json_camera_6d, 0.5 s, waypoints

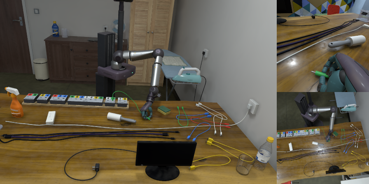R 75 214 1631, 18 98 4, -83 18 -52, 1, tips 17 34 106, 19 56 108, 7 44 66, -10 41 59, -21 41 54. Base. Camera 1647, 7 -90 -43
{"arm": {"position": [0.075, 0.214, 1.631], "rotation": [0.521, -0.059, -0.852, -0.834, 0.180, -0.522], "gripper": 0.001, "thumb": [0.017, 0.034, 0.106], "index": [0.019, 0.056, 0.108], "middle": [0.007, 0.044, 0.066], "ring": [-0.010, 0.041, 0.059], "little": [-0.021, 0.041, 0.054]}, "base": [0.000, 0.000, 0.000]}

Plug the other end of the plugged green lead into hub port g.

{"arm": {"position": [0.052, 0.103, 1.593], "rotation": [0.399, 0.127, -0.908, -0.903, 0.225, -0.365], "gripper": 0.000, "thumb": [0.018, 0.039, 0.104], "index": [0.019, 0.050, 0.105], "middle": [0.007, 0.045, 0.064], "ring": [-0.010, 0.042, 0.057], "little": [-0.022, 0.041, 0.051]}, "base": [0.000, 0.000, 0.000]}
